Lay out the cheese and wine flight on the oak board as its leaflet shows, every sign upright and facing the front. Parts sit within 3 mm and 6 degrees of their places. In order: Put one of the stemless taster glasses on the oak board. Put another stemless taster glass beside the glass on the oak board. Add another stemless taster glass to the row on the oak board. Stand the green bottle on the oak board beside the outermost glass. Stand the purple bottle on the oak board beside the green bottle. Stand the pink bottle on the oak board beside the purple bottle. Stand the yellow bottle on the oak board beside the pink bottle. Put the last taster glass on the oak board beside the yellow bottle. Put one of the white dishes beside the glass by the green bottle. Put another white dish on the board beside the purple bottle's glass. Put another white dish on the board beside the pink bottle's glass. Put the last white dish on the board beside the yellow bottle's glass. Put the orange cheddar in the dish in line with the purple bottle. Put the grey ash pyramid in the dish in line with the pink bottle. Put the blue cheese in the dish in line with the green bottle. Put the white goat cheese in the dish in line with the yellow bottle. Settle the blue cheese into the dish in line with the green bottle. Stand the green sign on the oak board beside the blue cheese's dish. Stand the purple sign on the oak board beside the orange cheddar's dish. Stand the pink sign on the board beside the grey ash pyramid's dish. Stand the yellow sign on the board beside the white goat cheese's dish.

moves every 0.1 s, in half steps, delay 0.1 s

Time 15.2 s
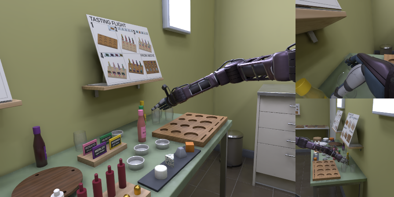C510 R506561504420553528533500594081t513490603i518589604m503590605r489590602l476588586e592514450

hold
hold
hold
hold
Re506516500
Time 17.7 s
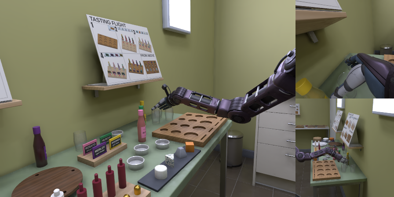C510 R506561504420553527533500595081t513490603i518589604m503590605r489590602l476588586e589555433

Re478520476
hold
hold
hold
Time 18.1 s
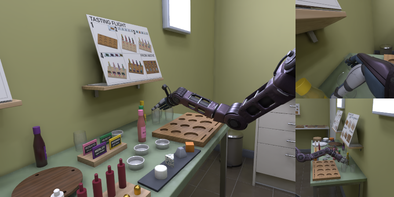C510 R507561504420553528533500594081t513490603i518589604m503590605r489590602l476588586e586557430

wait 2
Ri499500500m500492500r500497501
Ri497500500m500471494r500480500l501490505
Ri496500500m501453476r501451484l504464503
Ri496500500m502458464r502449462l506447484
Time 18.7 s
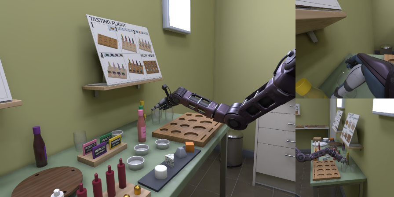C510 R506561504420553528533500594072t513490603i515589604m503560599r490566601l478575591e586557430

Rm502476467r502467457l505457462
Rl502481463
Rm500498493l500498478
Rm500500495r500500498l500501493
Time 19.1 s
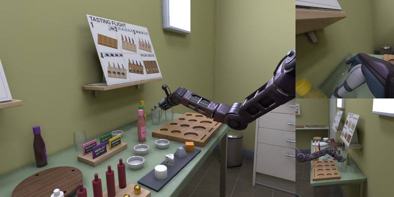C510 R506561504420553528533500594060t513489603i513588604m505536566r492533559l482533553e586557430

Rt500503501i500497501r500500496l500500497
R498510496t500504501i500495501
R498526493t500504501i500495501
R498540493t500506501i500496500
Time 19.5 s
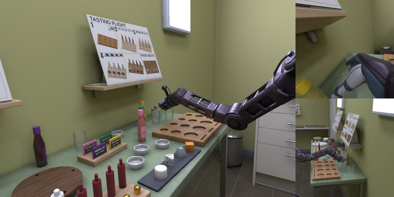C510 R506563504420553528533500594053t513493604i513581606m505537562r492533555l482533550e586558429

R500542494t500510502i500495501
R500536497t500501500i500505499
R500530497t500509501i500497500
R500520497t501525500i501480500m500500498r500500498l501501498
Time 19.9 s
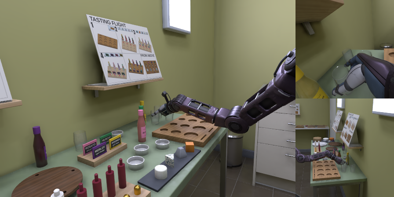C510 R506571503420553528533500594046t513499605i513579607m505537562r492533555l482533550e585560427

Rt502542495i503460496m500500497
Rt502535493i502466494r500500497
Rt501523495i501477496m500500497l501500498
Rt500513498i500488499r500500498
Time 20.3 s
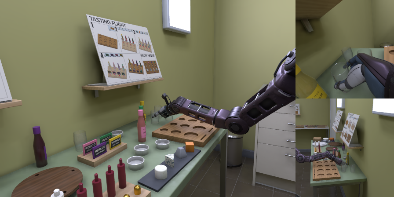C510 R506572503420553528533500594029t513511606i513568608m505537559r492533553l482533548e585560426

Rt500509499i501492499m500500497r500500498l500500498
Rt501510499i501491499r500500498l500500498
Rt501513498i501488498m500500497r500500498
Rt501514498i501487498r500500498l500500498
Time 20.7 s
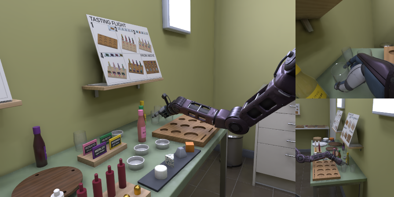C510 R506572503420553528533500594030t513511606i514569607m505537555r492533550l482533545e585560426

Rt500515497i500486497m500500498r500501498
Rt500519496i501482496m500501498l500501498
Rt500520496i501481496r500501499
R501496498t501523495i502478495r500501499
R501488498
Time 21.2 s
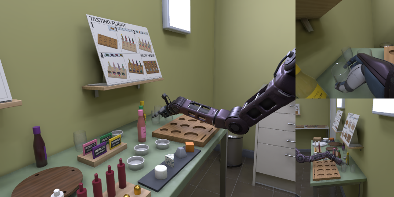C510 R506572503420553528533500594029t513511605i513568606m505538553r492534548l482534543e585560426

R504476495
R517464483
R534458469r499501499l500501500
R554460452e566522496
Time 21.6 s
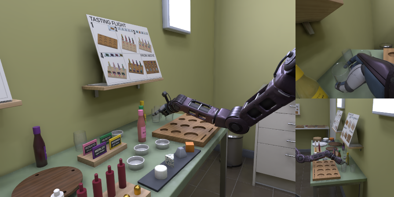C510 R508568502420553528533500594029t513511605i513568605m505538553r492535548l482534543e589561427

R571466437e582526490
R579472428e589528481
R582478425e587526474
R582484425e587526469
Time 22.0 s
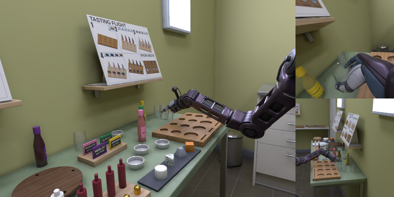C510 R521562490420553528533500594029t513511605i513568605m505538553r491536547l482535543e605567423

R582488425e585522465
R575496433e578520461
R567506439e570518457
R546518458e551514462
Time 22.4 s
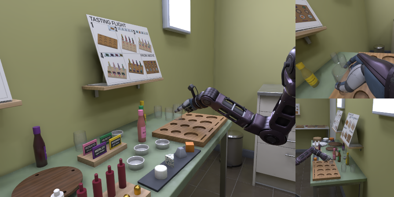C510 R537560476420553528533500594029t513511605i513568605m505538553r491536547l482535543e620571416

R526524475e533512470
R509520489e516506482
hold
hold
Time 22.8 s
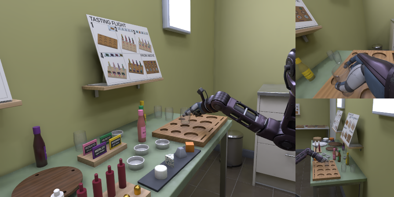C510 R542564472420553528533500594029t513511605i513568605m505538553r491536547l482535543e624572412

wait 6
R498500499
hold
hold
hold
R497504497
R494510498498500499500
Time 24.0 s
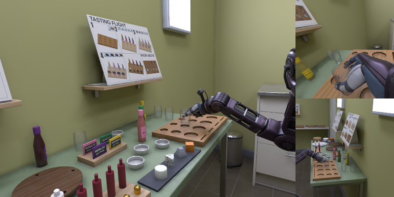C510 R542564472420553528533500594029t513511605i513568605m505538553r491536547l482535543e624572412

R494516498
R497518497
R500516497
R500514497
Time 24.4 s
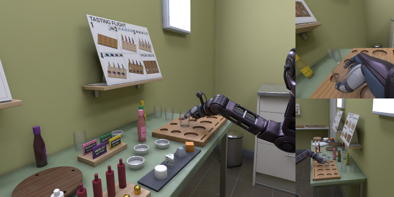C510 R541568472420554527533501594029t513511605i513568605m505538553r491536547l482535543e624573410

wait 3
R498502499t501511499i501489499
Rt499500500i500499500
Rt500498500i500502500
R500500497t500496500i500504500
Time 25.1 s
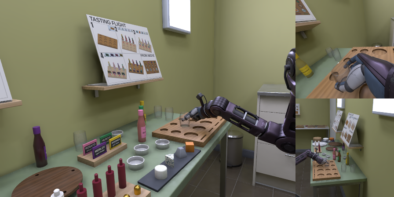C510 R541569472420554527533501594032t513510605i513570605m505538553r491536547l482535543e624573410

R511492493t500489500i500510500m500499502r500500501l500500501
R525480489i500510500m500499506r501497503l501498504
R543468484t500494500i500505500m500498506r500499505l500499503e540488502
R551460480i500499500m500499506r500499503l501498504e548484502
